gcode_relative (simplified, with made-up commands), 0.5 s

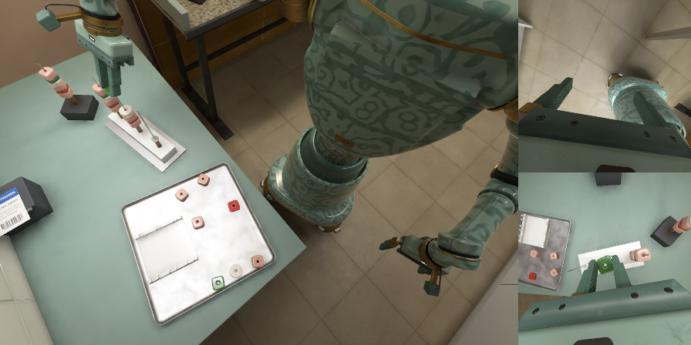R 439 -517 971, 43 -4 -90, -9 -100 0, 27. L 305 323 674, 0 0 -100, 0 -100 0, 110. Base. Camera 606 -28 1413, -37 -19 -91, -54 84 5

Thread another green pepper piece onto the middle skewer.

T1 G91 G1 X0.6 Y-1.0 Z-56.6 A0.0 B0.0 C0.0 S21.2
